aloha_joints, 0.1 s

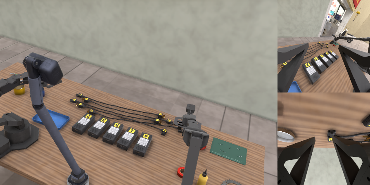R joints 19 31 83 -1 34 2, 616 -285 54, 50 16 -85, -29 96 1, 38. L joints 0 -68 148 73 45 127, 252 334 326, 74 -67 -10, -62 -72 31, 66. Camera -580 -531 1072, 75 36 -56, 50 -86 10
[-0.007, -1.179, 2.590, 1.266, 0.784, 2.218, 1.00, 0.324, 0.548, 1.453, -0.017, 0.592, 0.039, 0.57]

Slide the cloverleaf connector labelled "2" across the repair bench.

[-0.007, -1.179, 2.590, 1.266, 0.784, 2.218, 1.00, 0.325, 0.552, 1.453, -0.025, 0.588, 0.036, 0.57]
